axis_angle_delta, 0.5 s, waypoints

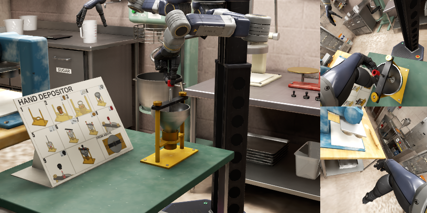R 483 -238 1197, 0 0 -100, 100 0 0, 96, tips 15 -12 123, 21 106 124, 4 106 125, -13 107 122, -28 104 102. L 301 441 1064, 0 0 -100, -3 100 0, 14, tips 15 -32 124, 24 -62 125, 6 -61 125, -10 -43 56, -22 -42 51. Base. Camera 764 2041 1419, -25 -93 -26, -97 26 0

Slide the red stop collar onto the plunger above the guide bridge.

right position: 0.0 -0.1 0.0; rotation: -0.26 -0.80 0.54 0.2; thumb: 0.0 0.0 0.0
left position: 0.0 0.0 -1.8; rotation: 0.29 -0.01 0.96 1.0; gripper: 0.1; thumb: 0.1 -1.1 -0.3; index: -0.1 0.6 -0.2; middle: 0.0 0.5 -0.2; ring: 0.0 0.0 0.0; little: 0.1 0.0 0.0
base: 0.0 0.0 0.0
